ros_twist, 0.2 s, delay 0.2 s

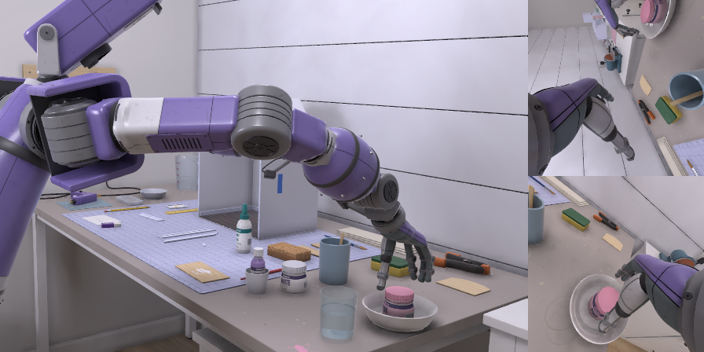R 653 -413 94, 1 0 -100, 100 -1 1, 93, tips 15 -8 124, 21 99 126, 4 102 126, -12 102 122. L 758 -144 241, 84 17 -51, -19 98 0, 71, tips 15 12 123, 15 -104 124, 7 -44 74, -10 -40 66. Camera -282 -1177 482, 60 79 -16, 80 -60 3

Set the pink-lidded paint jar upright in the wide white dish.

right_twist: {linear: {x: -0.068, y: 0.002, z: 0.159}, angular: {x: 0.00, y: 0.00, z: 0.00}}
right_gripper: {position: 0.095}
right_thumb: {thumb_x: 0.000, thumb_y: 0.000, thumb_z: 0.000}
right_index: {index_x: 0.000, index_y: 0.000, index_z: 0.000}
right_middle: {middle_x: 0.000, middle_y: 0.000, middle_z: 0.000}
right_ring: {ring_x: 0.000, ring_y: 0.000, ring_z: 0.000}
left_twist: {linear: {x: 0.000, y: 0.000, z: 0.000}, angular: {x: 0.00, y: 0.00, z: 0.00}}
left_gripper: {position: 0.071}
left_thumb: {thumb_x: 0.000, thumb_y: 0.000, thumb_z: 0.000}
left_index: {index_x: 0.000, index_y: 0.000, index_z: 0.000}
left_middle: {middle_x: 0.000, middle_y: 0.000, middle_z: 0.000}
left_ring: {ring_x: 0.000, ring_y: 0.000, ring_z: 0.000}
